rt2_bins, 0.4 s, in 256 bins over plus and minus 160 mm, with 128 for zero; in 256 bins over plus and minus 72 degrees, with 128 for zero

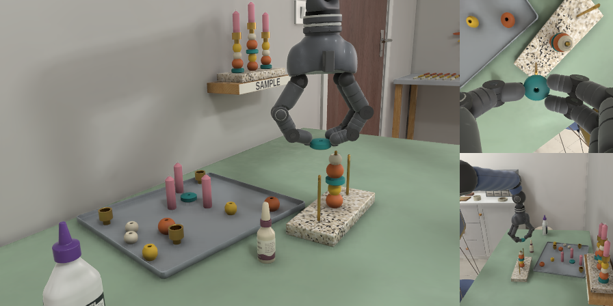R 597 -276 168, -1 0 -100, -90 -43 1, 26, tips 0 -26 159, 15 22 160, -15 22 160. Base. Camera 461 391 343, 40 -87 -27, -91 -41 -4

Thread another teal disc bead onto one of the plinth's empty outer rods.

0 129 127 103 128 128 128 237 128 128 128 128 128 128 128 128 128 128 128 128
